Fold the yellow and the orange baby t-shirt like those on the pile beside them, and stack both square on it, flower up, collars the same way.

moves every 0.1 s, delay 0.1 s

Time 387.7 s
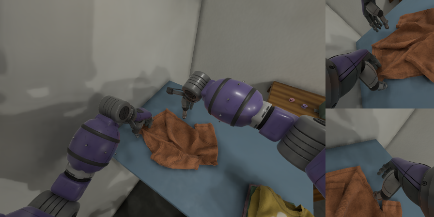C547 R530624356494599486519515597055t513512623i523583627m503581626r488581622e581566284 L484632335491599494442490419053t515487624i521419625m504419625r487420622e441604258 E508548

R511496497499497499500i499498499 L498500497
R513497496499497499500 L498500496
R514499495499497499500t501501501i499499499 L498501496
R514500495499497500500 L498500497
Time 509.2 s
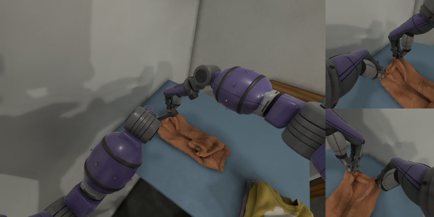C547 R514617353493599490418500557000t515539624i521552626m503550625r487547622e581559287 L500616333532593517545501411000t516459626i524447626m505451626r488453621e447606256 E508548

R512488493 L511488493500501501500e499496512
R513489492500500501500 L513488491500502501500e506498508
R514488491501500502500 L515488490501502501500e505497509
R516489489501500502500 L515489489501502501500e502496512
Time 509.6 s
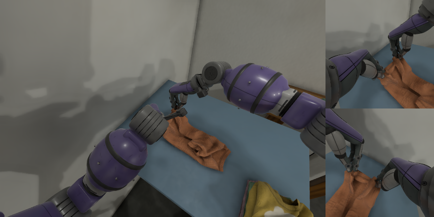C547 R520612350491599491418498557000t515539624i521552626m503550625r487547622e589557284 L506611330531593517543502410000t516459626i524447626m505451626r488453621e448605260 E508548

R517489489501500502500 L516489489501502502500e505496511
R518489488501500502500 L518489488501502502500e511498507
R520489488501500502500 L520489487501502502500
R521492487500500502500 L520491486502503502500
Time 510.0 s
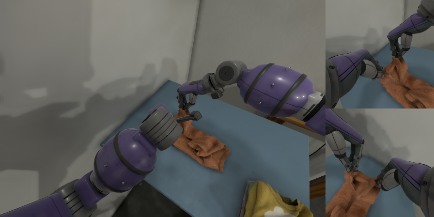C547 R527607345488599493418495557000t515539624i521552626m503550625r487547622e598556278 L513607325529594518541505409000t516459626i524447626m505451626r488453621e452604264 E508548

R520493486500499502500 L520493486502503502500
R520495486501499502500 L520495486501502502500
R520498486501500502500 L520497486501502502500
R521501486501500502500 L521500486502502502500
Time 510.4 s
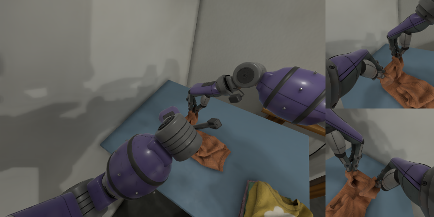C547 R535605340485599494418492557000t515539624i521552626m503550625r487547622e606556271 L521605319527594520537509408000t516459626i524447626m505451626r488453621e459604264 E508548

R520503486501499502500 L520503486502502502500
R520504487501499502500 L519504487501502502500e511500499
R519506487 L519506487501502501500e511500499
R519506488501499502500 L519507488501502501500
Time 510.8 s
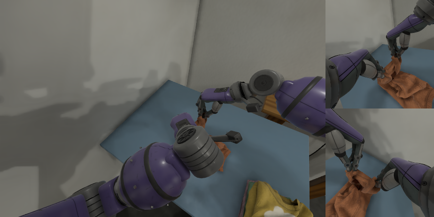C547 R544606334483598495418489556000t515540624i521552626m503550625r487547622e613556263 L529606314525594521535512407000t516459626i524447626m505451626r488453621e464604263 E508548

R517507488 L518507488501502502500
R516508489 L516507489501502502500
R514509490500500501500e508498487 L514508490
R513508492501499501500 L513509491501501501500
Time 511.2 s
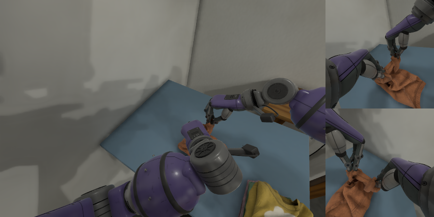C547 R550610329481598496418486555000t515540624i521552626m503550625r487547622e617557257 L536609309523595522532514406000t516459626i524447626m505451626r488453621e468604261 E508548

R512509493 L512509492501502501500
R511511493500499501500 L510510493e502499503
R510510494 L509510494500501500500e500498508
R508510494 L508510495500501501500e500498507
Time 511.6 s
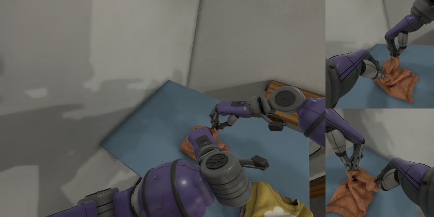C547 R555614326480598496417485554000t515540624i521552626m503550625r487547622e618558253 L541613306523595522530515406000t516459626i524447626m505451626r488453621e470604261 E508548

R507509495 L507509495e501499502
R506508496 L506508495500501500500
L503505497500501500500
R501501500501499500500
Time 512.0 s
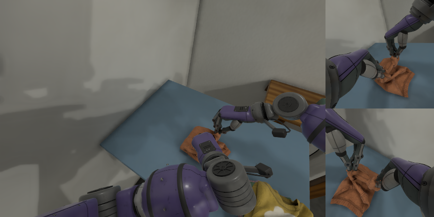C547 R557617325480598496417485554000t515540624i521552626m503550625r487547622e619558251 L543616304522595522529515406000t516459626i524447626m505451626r488453621e470604261 E508548

R500500500
R500500500500500500500
hold
R500500500
hold
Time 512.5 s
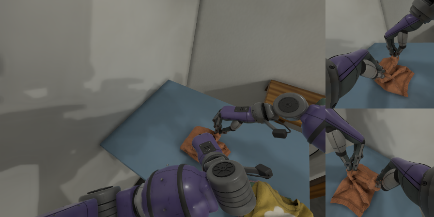C547 R557617325480598497417485554000t515540624i521552626m503550625r487547622e619558251 L543616304522595522529515405000t516459626i524447626m505451626r488453621e470604261 E508548

hold
R502502499 L502501499e502499502
R504504498499500499500 L504503498499499500500e502497505
R505505497499500498500 L506505497498499499500e503497505
R505506496499500498500 L506506496497499499500e504497504
R506508495498500498500 L506508496497499499500e504498503
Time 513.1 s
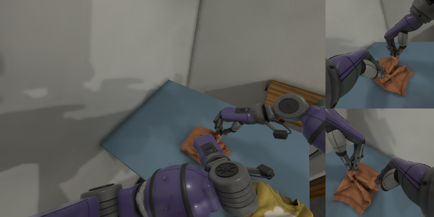C547 R559618324481598496417487554000t515540624i521552626m503550625r487547622e619558250 L545618304523595521530513406000t516459626i524447626m505451626r488453621e471603263 E508548

R507508495498500497500 L507508496497498499500e504498503
R506509496498500497500 L506509496497498499500e504498503
R506510496498500497500 L506510496496499499500e504498503
R506511496498500497500 L506510496496499499500e503498503
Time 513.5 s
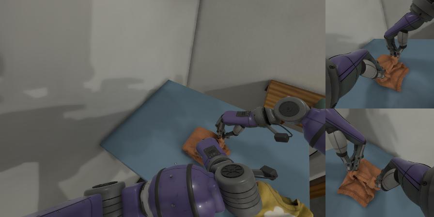C547 R562622322485599493416491554000t515540624i521552626m503550625r487547622e619559250 L547622302523596517532509406000t516459626i524447626m505451626r488453621e473602264 E508548

R505510497498500496500 L506510497496499499500e502498503
R504509497498500496500 L505509497496499498500e501498503
R503508498498500497500 L504509498496499498500e500498504
R503508498498500497500 L503508498497500499500e500498505
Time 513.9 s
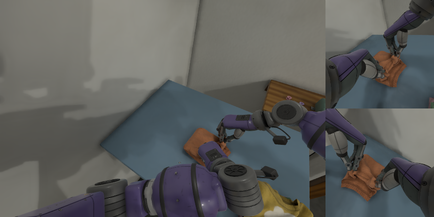C547 R564626321490599490416497554000t515540624i521552626m503550625r487547622e619559250 L550626300525596512534503406000t516459626i524447626m505451626r488453621e473601265 E508548

R503507498 L502506499498500499500e500498505
R502504499499500499500 L501503499e500499503
L500501499499500500500
hold
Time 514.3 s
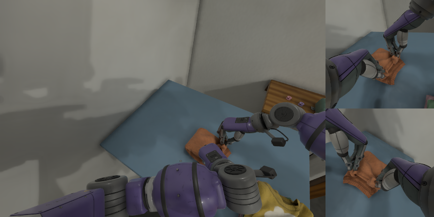C547 R565628320492599488416500554000t515540624i521552626m503550625r487547622e619559251 L550628299526596510534500406000t516459626i524447626m505451626r488453621e473600267 E508548

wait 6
R500500500
hold
Rt506539477i497474486m502490494r500501500 Lt501476491i496515494m499507496r500499500
R501500499t503522489i499489495m501500498r499509501 L501500499t500491496i497504498m499497499r499490501e500498503
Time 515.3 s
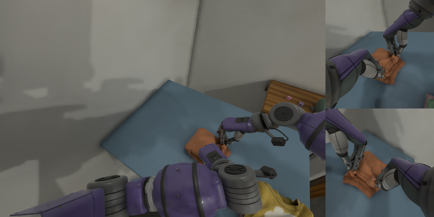C547 R565628320492599488416500554000t515540624i521552626m504550625r487547622e619559251 L550628299526596509534500406000t516459626i524447626m505451626r488453621e473600267 E508548

R503500498500500499500t500495499i500510499m500514500r499516501 L502500498t499510499i499489500m499488499r499483502e501496506
R503500498t499481500i499519499m499518500r500526501 L502500498499500500500t499520499i498482500m500474502r500481501e501496507
R503501498499500499500t499477501i499521499m499518500r501518499 L502501497t500523498i498479499m500479499r501482500e500497506
R503501498t500482501m500513500r501511499 L501501497t500515499i498488499m500488499r501489499e500497506
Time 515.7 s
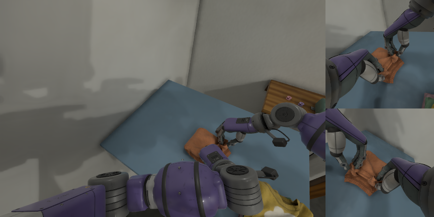C547 R566628319493599488416501554027t515526624i521568625m504568625r487570623e619559250 L551628298526596508534499406029t515474625i522431626m504429627r487433623e474599269 E508548

R503500498t500494500i500505500m500505500 L501500497499500499500t500505500i499496499e500496506
R503500498 L502500498e501496506
R503500498500500499500t500502500 L502500498e501496506
R503501498499500499500 L502500497499500500500e502496506
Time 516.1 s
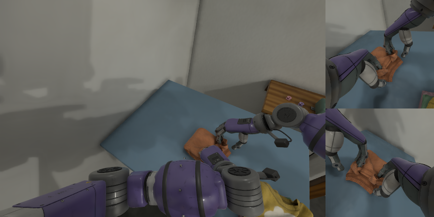C547 R567628318494599487416502554038t515520624i521573625m504573625r487573622e620558249 L552628297527596508534498406037t515479625i521427625m504427625r488427622e474598272 E508548

R503500498 L502500497e501496506
R503500498499500499500 L502500497499500500500e501496506
R503500498 L502501497499500500500e501496506
R503501498 L503501497e502496505
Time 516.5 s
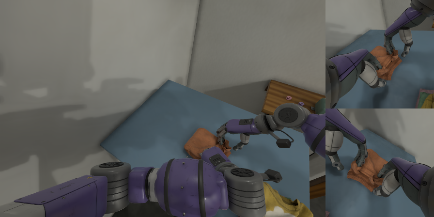C547 R568628318495599486416504554037t515521624i521573625m504573625r487573622e620558249 L553628296527596506534497406037t515479625i521427625m504427625r488427622e474596274 E508548

R505502497500500499500 L504501497499500500500e504496505
R506502496499500499500 L506501496499500499500e505496504
R507502495499500499500 L507502496498500499500e506496504
R508502494499500499500 L508502495e507495503
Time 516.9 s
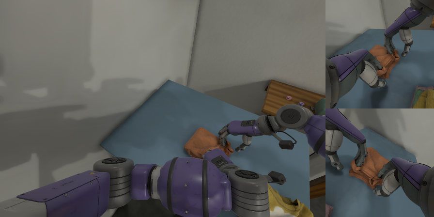C547 R571629316497599486416505554037t515521624i521573625m504573625r487573622e621557248 L555629294528596505534495406037t515479625i521427625m504427625r488427622e476594276 E508548

R509502493499500499500 L509501494498500500500e508495503
R510501493499500499500 L510500493e510495502
R510501493 L510501493e510496501
R511501493500500499500 L510501493e510497498
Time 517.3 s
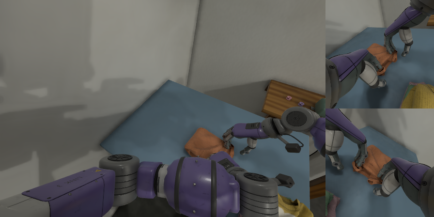C547 R575630313498599484416507554037t515521624i521573625m504573625r487573622e622556245 L559629292528596503534493406037t515479625i521427625m504427625r488427622e480592277 E508548

R510500493 L510500493e509498496
R508499495 L508499495
R505497496500500501500 L505497497
R503494498 L503495499501500500500
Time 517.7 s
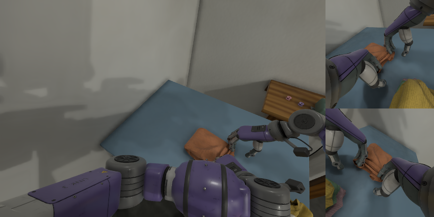C547 R578629311498599485416507554037t515521624i521573625m504573625r487573622e623555242 L562629290528596503534493406037t515479625i521427625m504427625r488427622e484592276 E508548

R501492499501500501500 L502492500
R501491499 L502491500501500500500
R501493499 L501493500
R500496500 L501496500
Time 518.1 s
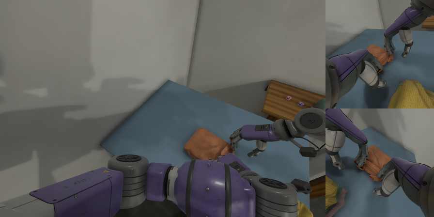C547 R579626310497599486416506554037t515521624i521573625m504573625r487573622e624554241 L563626290528596504534494406037t515479625i521427625m504427625r488427622e485591276 E508548

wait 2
R500500500
Rt500498500i500501500m500501500r500501500 Lm500501500
R500498500t500493500i500507500m500507500r500507500 L500499500t500505500i500495500m500495500r500494500
R500496500500500501500t500492500m500508500r500507500 L500496500501500500500t500508500i500493500m500493500r500492500
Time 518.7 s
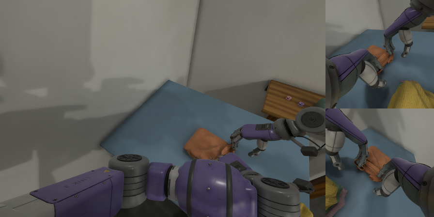C547 R579626310497599485416506554038t515520624i521574625m504573625r487574622e624553241 L563625290528596504534494406037t515479625i521427625m504427625r488427622e485591276 E508548

R500493500501500502500 L499493500502501500500m500493500
R499492500 L499491500502501501500
R498492501501500501500 L499492501502501501500
R497493501501500502500 L499492501502501501500i500499500
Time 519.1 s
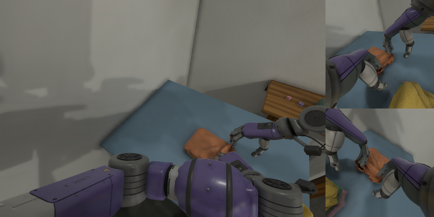C547 R578623310495599486416504554052t515513624i521580625m504581625r487580622e625553240 L563623290527596506533497406051t515487625i521420625m504420625r488419622e485590276 E508548

R496494502501500502500 L496495503502501501500
R494495503502499502500 L494496504502501501500
R491496504502499502500 L492496506502501501500
R489497505501499502500 L491496508503502501500
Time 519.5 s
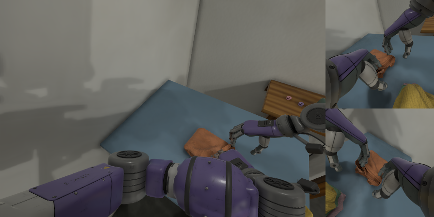C547 R577621311493599488416501554052t515513624i521580625m504581625r487580622e625552240 L561621291526596509532500405052t515487625i521420625m504419625r488419622e485589278 E508548

R489498505501499502500 L491498509e491497510
R490499505501499502500 L491500508502501501500
R491500504501500502500 L493501506502501501500
R493501504502500503500 L494502505502502502500
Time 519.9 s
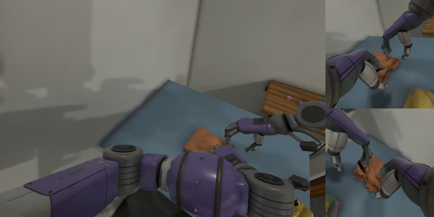C547 R572620313490599490415497553052t515513624i521580625m504581625r487580622e624554242 L557619294525596512530504405052t515487625i521420625m504419625r488419622e480588281 E508548

R494502503 L495502504502502502500
R495502502501500502500 L495502504
R496501502 L497502503501501501500
R498501501
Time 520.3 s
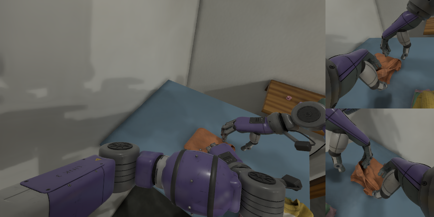C547 R569620315487599492415493553052t515513624i521580625m504581625r487580622e623555243 L555620296523596513528506404052t515487625i521420625m504419625r488419622e478588283 E508548

hold
L500500500
Rt500501500r500499500 Lt500499500i500501500r500501500
R498501500t500507500i500494500m500494500r500494500 Lt500494500i500506500m500506500r500506500
R495501502498500499500t500512500i500488500m500489500r500488500 L500500500499500499500t500488500i500512500m500512500r500512500
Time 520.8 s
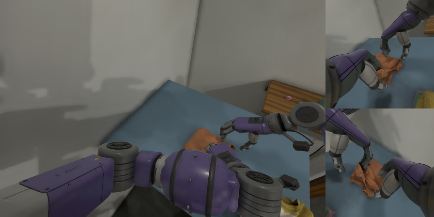C547 R569620315487599492415493553051t515514624i521580625m504581625r487580622e623555243 L555620297523596514527507404052t515487625i521420625m504420625r488420622e478588283 E508548

R491502503497500498500t500512500i500488500m500489500r500488500 L500501500t500488500i500512500m500512500r500512500
R489504505496500497500t500503500i500496500m500496500r500495500 L500502500499500499500t500499500i500501500m500501500r500506500
R488506504496500497500t501510498i499495499m500498500r500496500e494501514 L501502500498500499500t501487497i500507498m500503499r500505500
R489507504495500497500t500500501i500498500m500498500 L501502500t500498500i500503500m500503500r500502500
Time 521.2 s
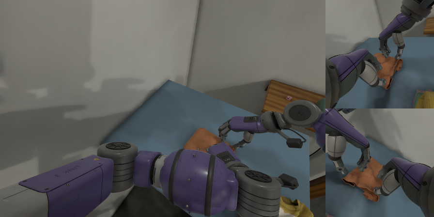C547 R565622316490599487415498553030t515524624i521569625m504570625r487569622e621556248 L555621296524596512527505404033t515477625i521430625m504429625r488431622e478588282 E508548

R492508503495500497500t500502500i500497500m500496500 L500502500498500499500t500496500
R493510501496500498500t500501500m500499500 L500502500498500499500t500499500m500501500
R495511500497500499500t501519494i500490497m500495498 L501501500498500499500t502481494i500510497m500505498
R496512500497500499500t500501500i500500501m500498500 L501501500t500500499i500501500m499500500
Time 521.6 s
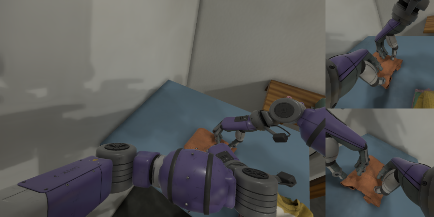C547 R562625317493598481415504553023t515528624i521565625m504568625r487566622e618558252 L555622296525596509527502404022t515471624i521434625m504433625r488433622e477589282 E508548

R498511500497500499500t500506499i500496500m500497500 L501501500499500499500t500494499i500505499m500503500
R498510500t501512496i499493498m500495499r500495500 L500501501499500499500t499510503i500495501m500499501
R501507499499500500500t499494502i500503500m500500501r500500499 L501502500i500497501
R503504498i500506501m500502501r500501500 L502503499499500500500
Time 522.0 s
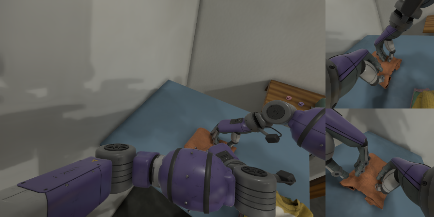C547 R561630316494597478415507553003t516542621i521557623m504562624r487564622e617560254 L555622296527596508527500404016t515467623i521437625m504435625r488433622e477589282 E508548

R506501496 L503504498
R507501495r500501500 L504504498499500499500
R508500495 L505505497
R508500494 L505506496499501499500
